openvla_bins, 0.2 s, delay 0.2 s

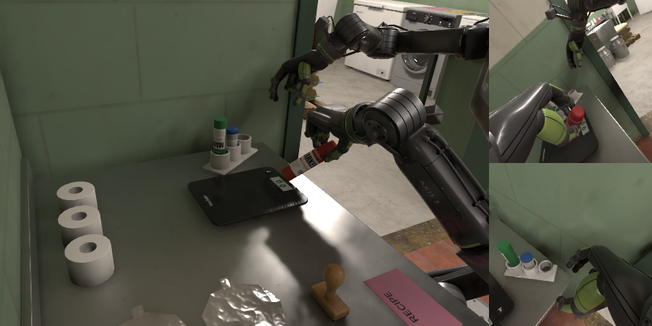R 105 -166 988, -33 94 7, -73 -30 61, 55, tips 16 12 124, 24 82 125, 6 81 125, -10 40 66, -21 39 59. L 156 -26 745, -17 61 77, 30 78 -55, 21, tips 15 -30 124, 24 -67 125, 7 -65 125, -11 -42 56, -22 -42 51. Camera 457, 5 -88 -47

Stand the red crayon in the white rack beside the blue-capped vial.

128 128 128 128 128 128 146 128 128 128 128 128 128 128 128 128 128 128 128 128 128 128 115 114 146 137 127 100 16 128 128 128 128 128 128 128 128 128 128 128 128 128 128 128
